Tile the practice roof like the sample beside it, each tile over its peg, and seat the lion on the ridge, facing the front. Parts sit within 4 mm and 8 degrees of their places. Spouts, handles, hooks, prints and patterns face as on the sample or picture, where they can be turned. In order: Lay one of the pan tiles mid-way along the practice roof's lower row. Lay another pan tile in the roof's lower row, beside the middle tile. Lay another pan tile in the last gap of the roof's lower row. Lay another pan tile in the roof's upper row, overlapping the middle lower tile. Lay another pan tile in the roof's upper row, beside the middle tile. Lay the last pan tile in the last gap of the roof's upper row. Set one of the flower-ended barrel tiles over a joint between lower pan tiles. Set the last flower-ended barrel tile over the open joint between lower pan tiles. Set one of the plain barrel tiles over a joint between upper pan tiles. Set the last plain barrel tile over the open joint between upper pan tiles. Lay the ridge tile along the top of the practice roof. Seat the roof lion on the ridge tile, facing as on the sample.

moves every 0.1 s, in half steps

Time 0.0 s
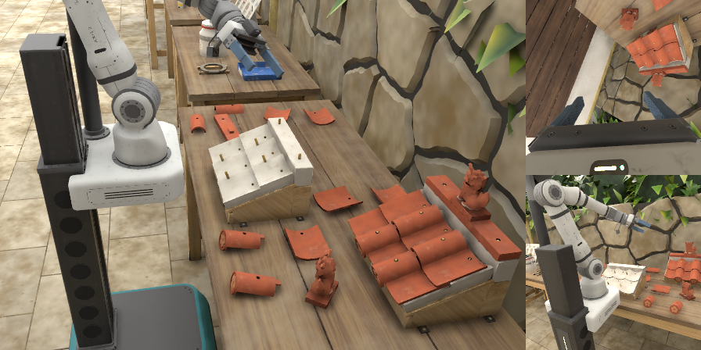C533 R507605519556548432557537573110e385550557

hold
B496500500
B487500500
B475500500
B466500500
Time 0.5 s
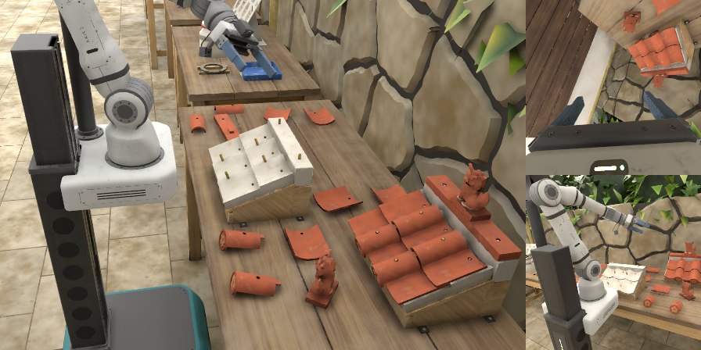C533 R502605518555548432557537573110e381550556

B463500500
B466500500
B473500500
B484500500
hold
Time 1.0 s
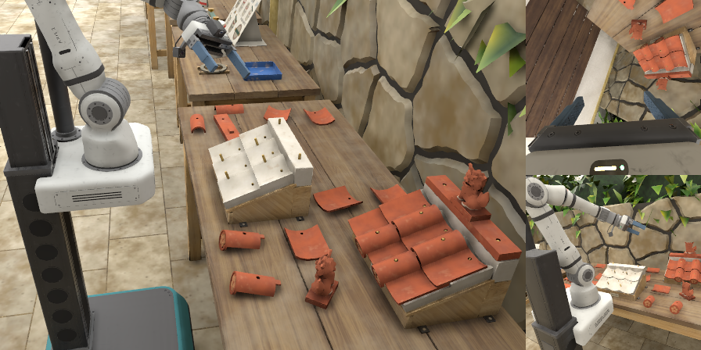C533 R487604515556548432557537573110e366550553

hold
hold
hold
hold
hold
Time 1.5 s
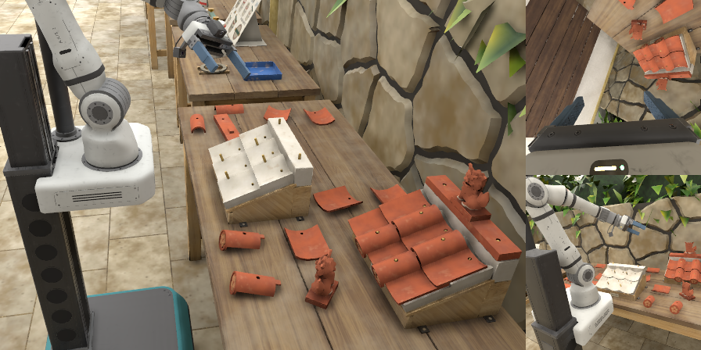C533 R487605515556548432557537573110e366550553

R503492503503500497500
R505482508508502490500
R512468518513502484500
R518460524518504481500
R532460528525506480500
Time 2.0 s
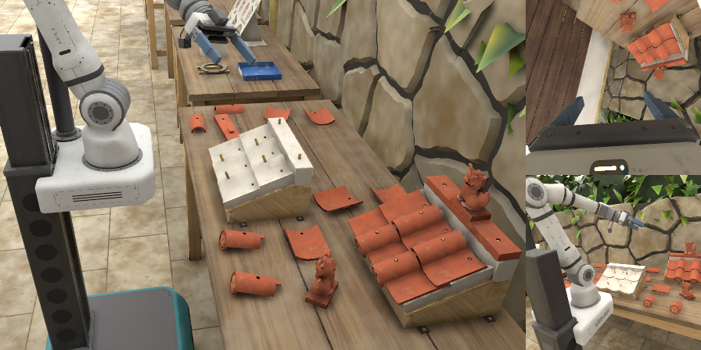C533 R490598519560549436562522575110e365550552

R545468528530508479500
R556486526530510484500
R542500519521508491500
R519504507510504497500
R502500501
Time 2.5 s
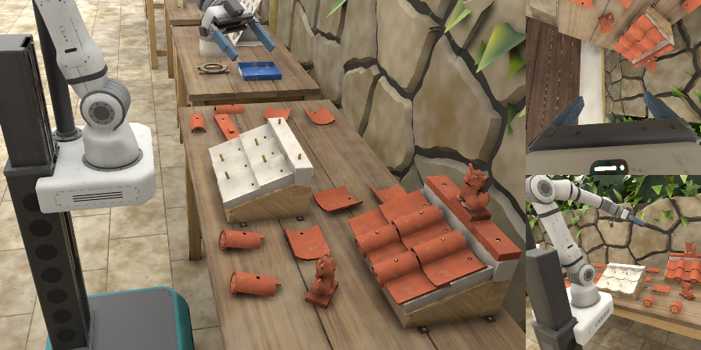C533 R499595523560554441568503573110e373547551

hold
hold
R505498515503496499500
R511492532503492497500
R521488557508488495500
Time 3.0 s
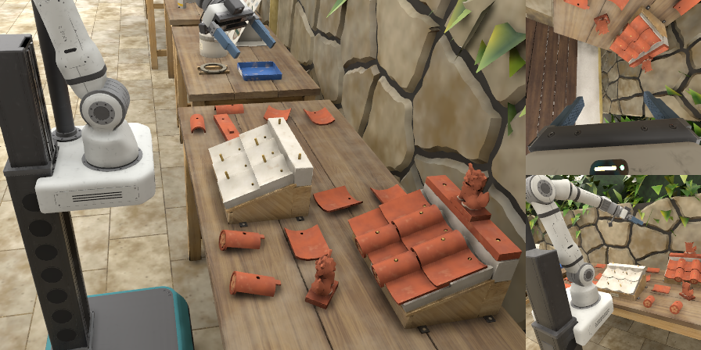C533 R500595526563554444566501575110e372547551

R532488579513486494500
R541494598517484494500
R549504605520486497500
R560522599525492503500
R570544585525498508500
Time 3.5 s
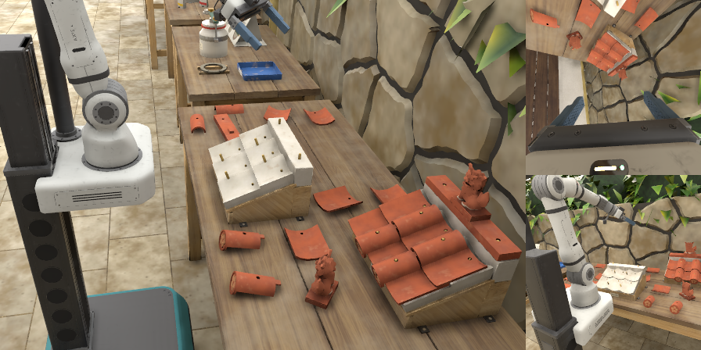C533 R510595549569560460558487580110e382545548

R576568559524506511500
R573584533520514514500
R570594508518518515500
R566598491516520515500
R556600477512522513500
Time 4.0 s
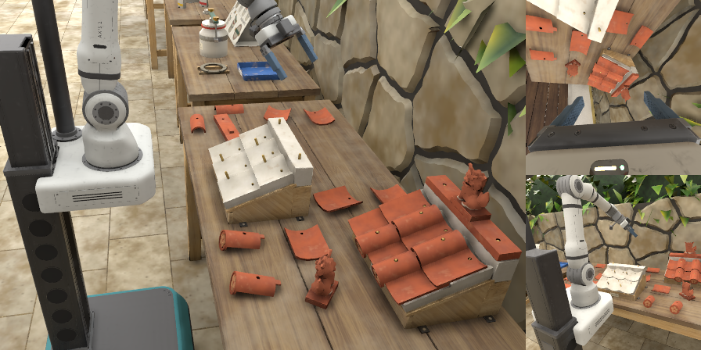C533 R530618556555575463571482568110e411543556

R550600466509522514500
R544602459509522514500
R539602455508522514500
R532602450506520511500
R525602447506520511500
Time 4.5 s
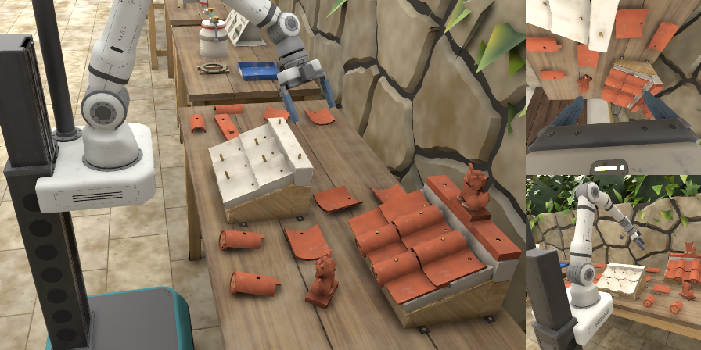C533 R540645545538584460584487552110e437549558

R519600445506520511500
R515602444505520510500
R510604442505520510500
R505604442505520510500
R500602444505518508500
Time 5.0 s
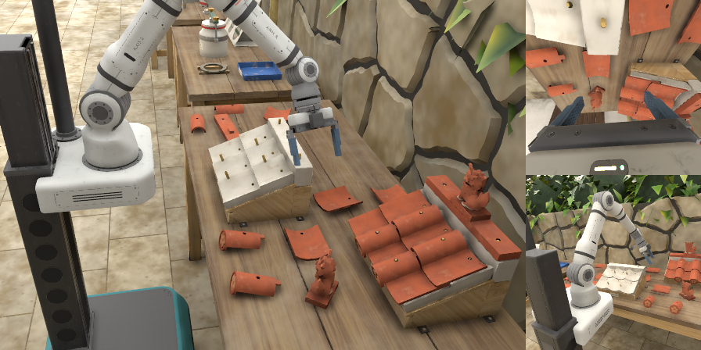C533 R544668532523588459593493537110e457560555

R496604445503516508500
R491604445503516508500
R488606448503514508500
R485604456504512506500
R485598462505510504500
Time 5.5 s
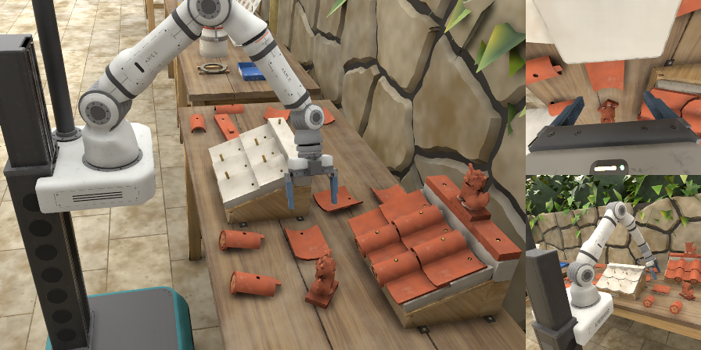C533 R541698518510591460597499523110e474573547

R486584471503508503500
R488570480503504503500
R491550490
R494532493
R496514499
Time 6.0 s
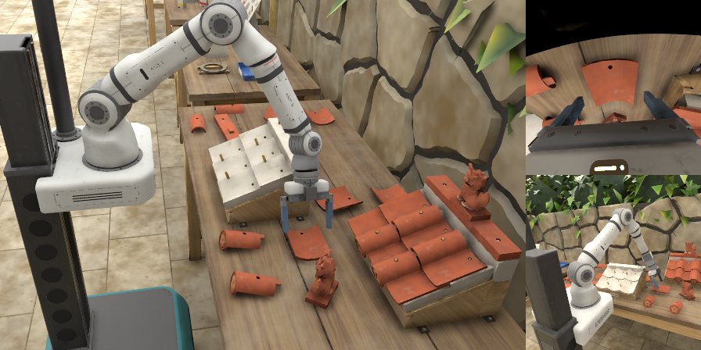C533 R539712514508592461598500521110e481583543

hold
R500500500
R500500500
R500502500
R500510500
R499520497502502501500
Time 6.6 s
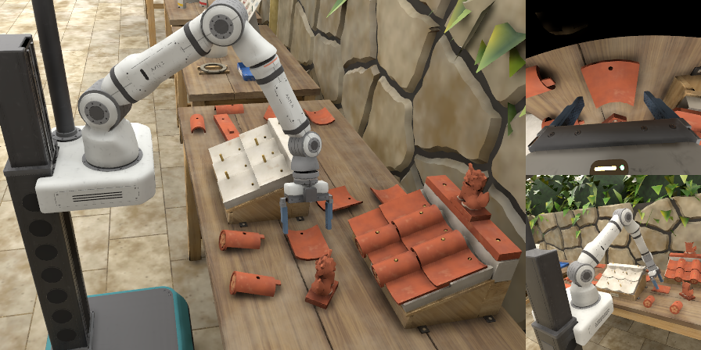C533 R539713514508592461598500521110e482583543

R500526496
R501524496
R501516498
R501508498
R501502498
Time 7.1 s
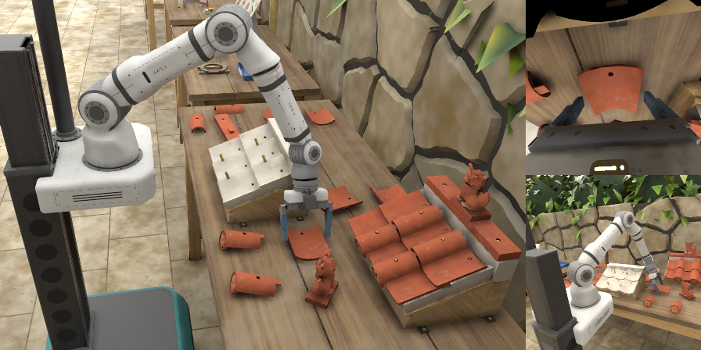C533 R539718513507592462598501520110e484587542

hold
R500500500500500500476
hold
hold
hold
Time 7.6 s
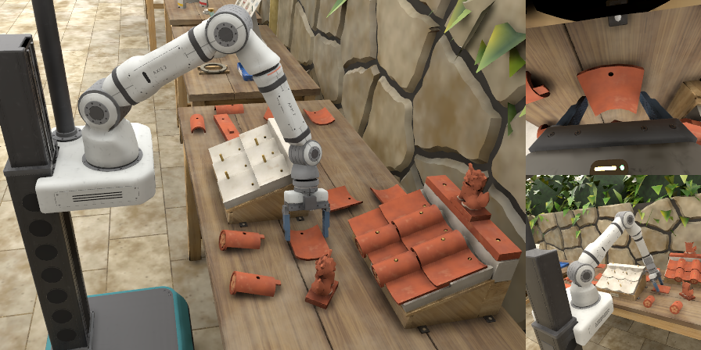C533 R539719513507592462598501520096e485587542

hold
hold
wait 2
R500482500
R499460502501500498500
R496430505502506494500
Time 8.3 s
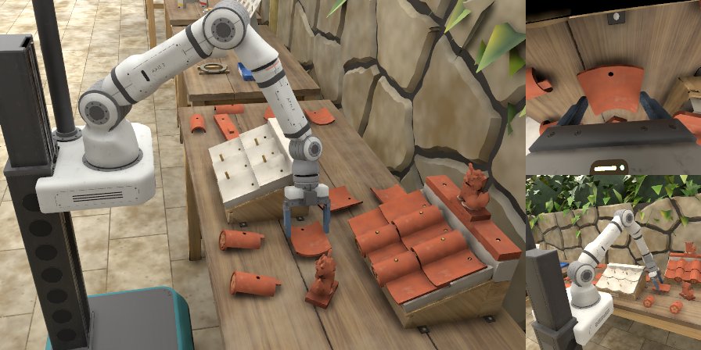C533 R539714513508592462598500520095e483585542

R491408507507514492500
R490392515518524481500
R488386521527532470500
R483388528534536462500
R480394535536538458500
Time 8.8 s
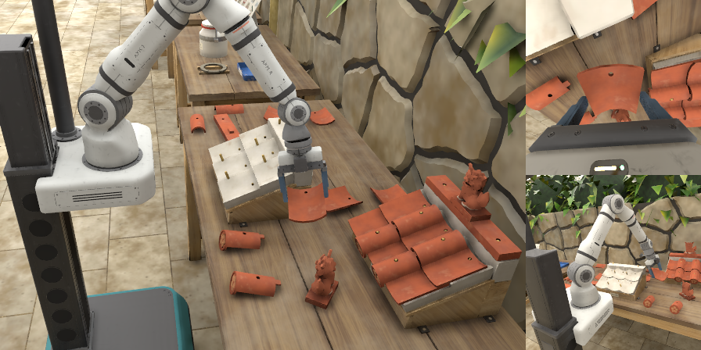C533 R536687519522595478597475492095e464565542

R472398545538538459500
R457404554538540463500
R438424570535544475500
R420450585532548489500
R409482596530550501500
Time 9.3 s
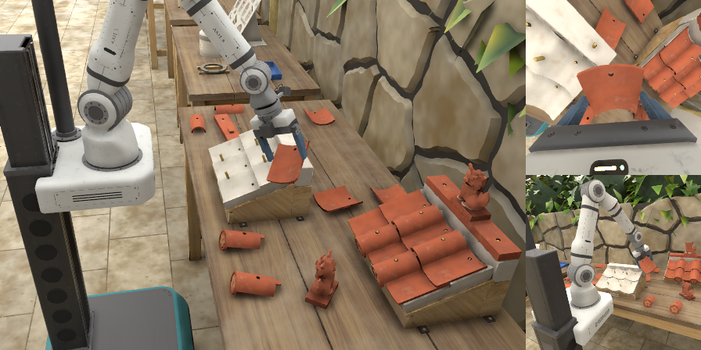C533 R521668536539592494577464447095e436549548

R405508596528550506500
R404528593522550519500
R403538589518550531500
R405542585513552539500
R404544581509552542500
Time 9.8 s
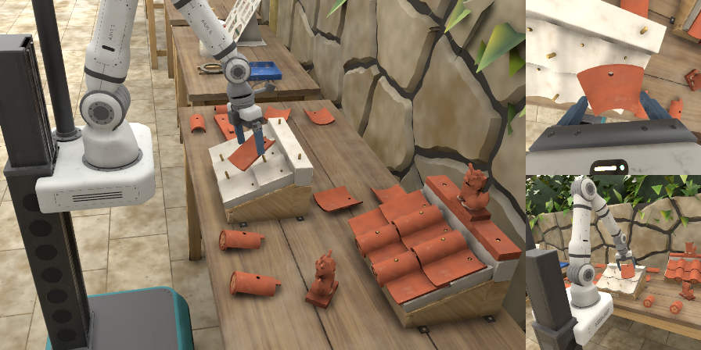C533 R499674556520598496553486416095e428546555

R405542579508548540500
R407540578507544531500
R428542564505532519500
R451546548505520510500
R481544527502510505500
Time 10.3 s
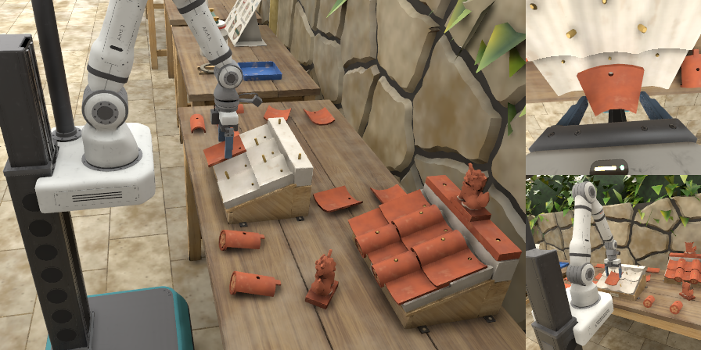C533 R479686574496600499523500403095e434548561

R499534513
hold
R502504501
hold
hold
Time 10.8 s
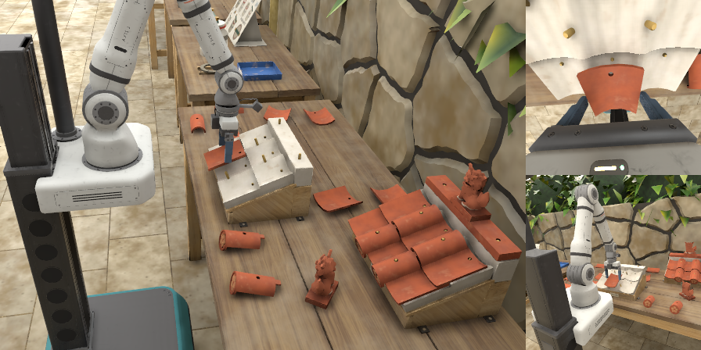C533 R479690575495600499522500403095e438550563

R503506497500502500500
R506512496
R510522497
R513528501
R512530502
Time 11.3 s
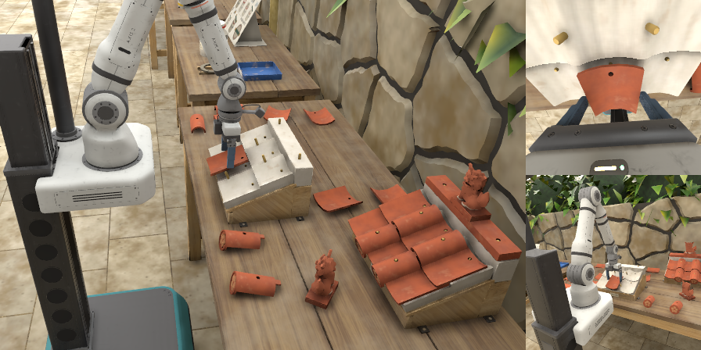C533 R481695574495600499521500402095e443552564

R510528502
R506522502
R506516502
R504510501
R504506500
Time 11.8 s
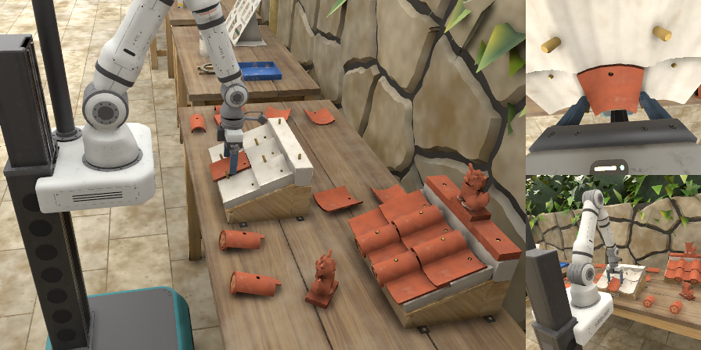C533 R483699575495600499522500402095e450556566

R502504501
R502504501
hold
hold
R500498500
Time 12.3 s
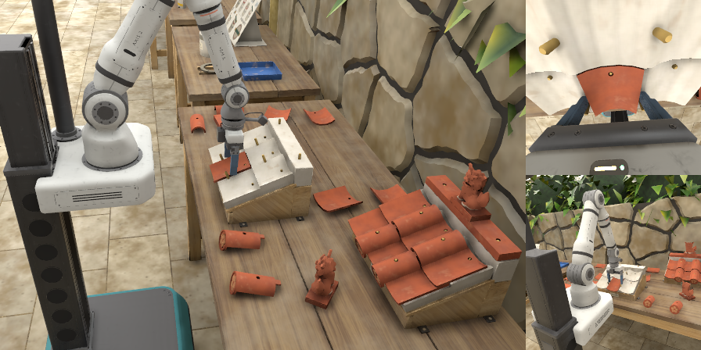C533 R483700575495600499522500402095e451556566

hold
hold
hold
R500500500500500500510
R500500500500500500504
hold
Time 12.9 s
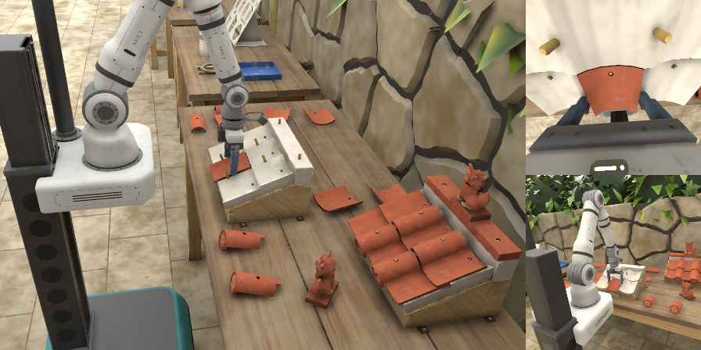C533 R483700575495600499522500402096e451556566

hold
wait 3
R494486500
R489470500502500501511
R486440503503500499500
R493418512501500496500
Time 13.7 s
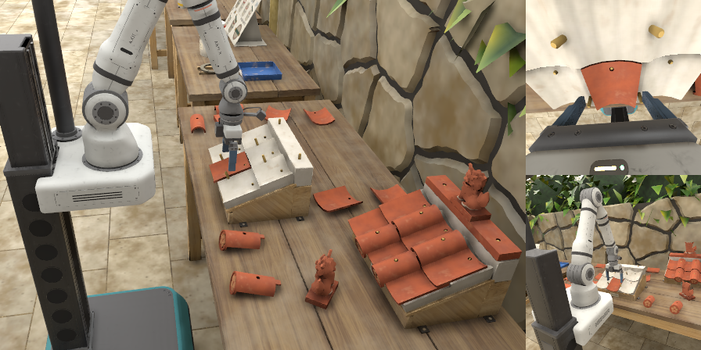C533 R482694575496600500521501402109e444553564

R514408542503498486500
R538412573509496476500
R556426599516494465500
R563442613517494462500
R564460622519494462500
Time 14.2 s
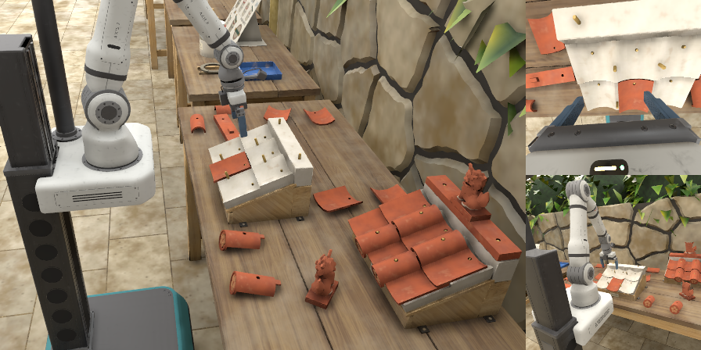C533 R491674593518598509525504403110e425546564

R565472626521492469500
R563482625519492479500
R560492626513492488500
R558508628508492495500
R555522624505492498500
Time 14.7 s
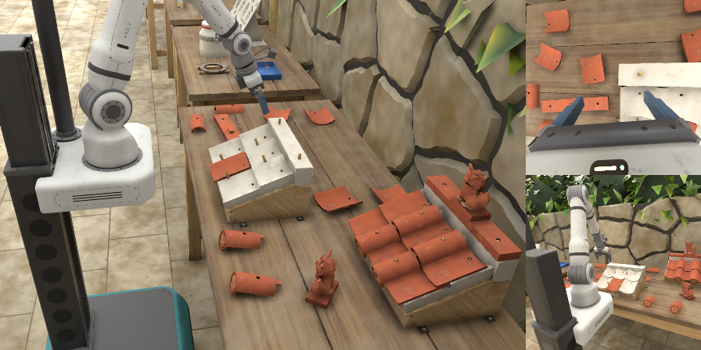C533 R506670625533592522533511406110e433550575

R549544616500494500500
R544564607495494502500
R539588592489494502500
R534606573487496499500
R526616553490498494500
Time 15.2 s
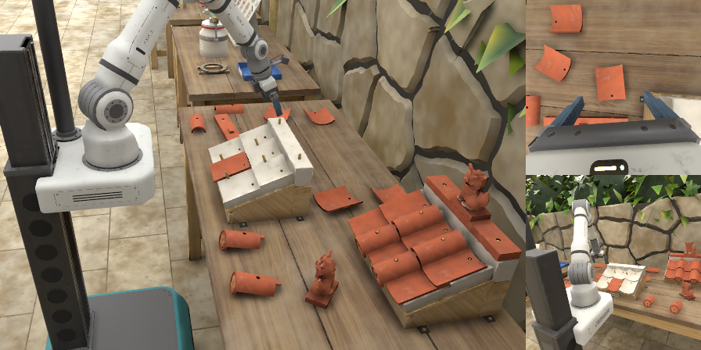C533 R517686651531593518537506407110e450566596

R519618540493498491500
R514604525497496492500
R511586515498498495500
R509560505
R505542504501500498500
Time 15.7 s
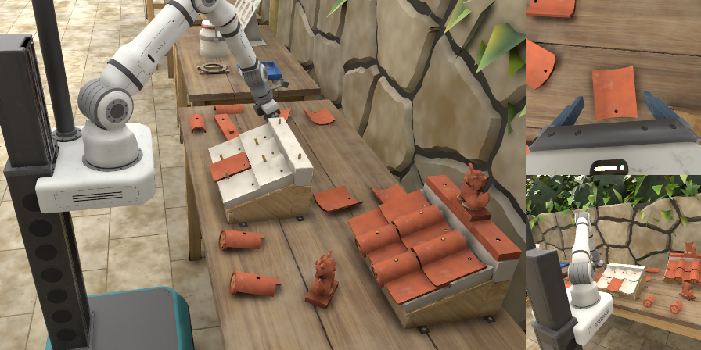C533 R521709658535592515539500408110e460583609

R502520501
hold
hold
hold
R504510500
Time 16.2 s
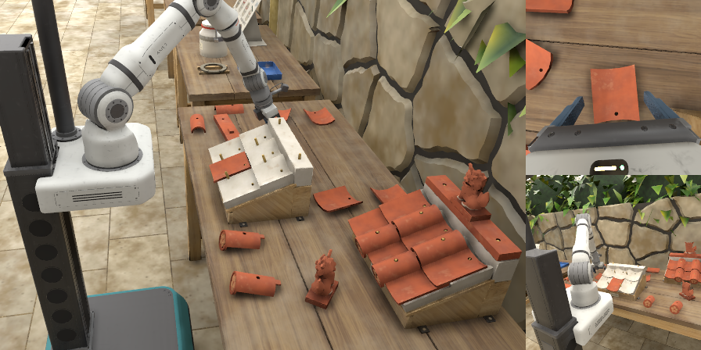C533 R521712658536592516539501408110e461584610

R509518499497500501500
R509524499
R506524500
R502516501
R502508501
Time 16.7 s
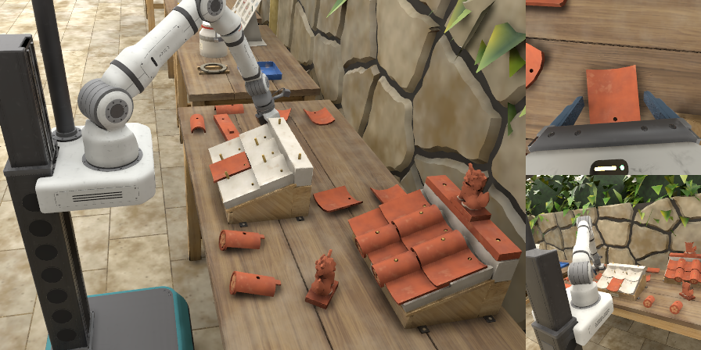C533 R523718658535592515539500408110e463589611

R500504500
R500502500
hold
R500498500500500500476
hold
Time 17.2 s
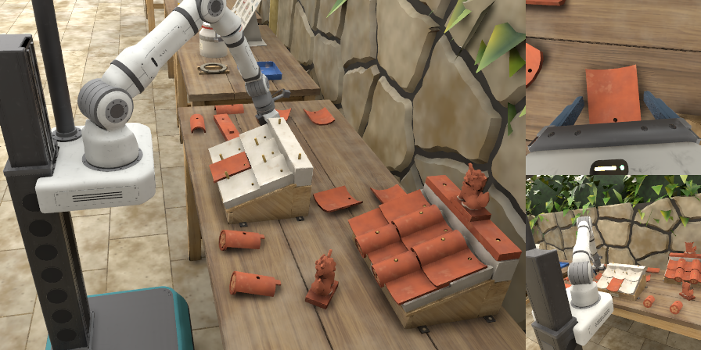C533 R523718658535592515539500408109e463589612

hold
hold
hold
hold
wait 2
R500482500
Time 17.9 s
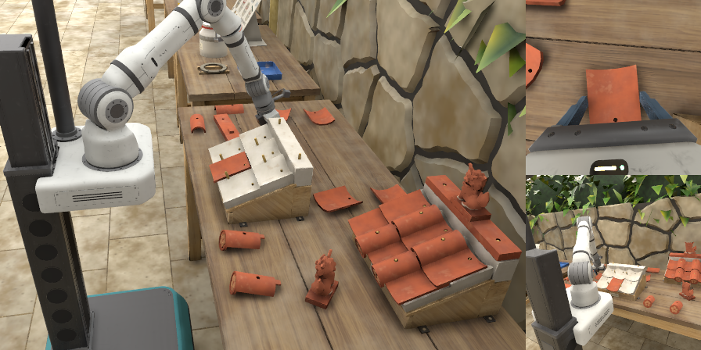C533 R523718658535592515539500408095e463589612

R498462499500498500500
R497438497496488499500
R494424493492476499500
R490420492487462499500
R487424489486450499500
